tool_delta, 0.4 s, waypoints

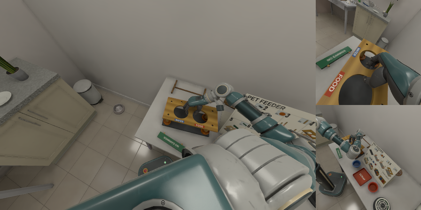R 199 592 287, -7 97 -23, -96 -1 28, 21, tips 15 28 124, 24 63 125, 6 65 125, -10 43 56, -22 42 51. Base. Camera 726, 0 86 50, 100 0 0

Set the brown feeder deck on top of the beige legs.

R499501501500499500486t502525491i499491497m499488495r500500500l500500500 B500500500
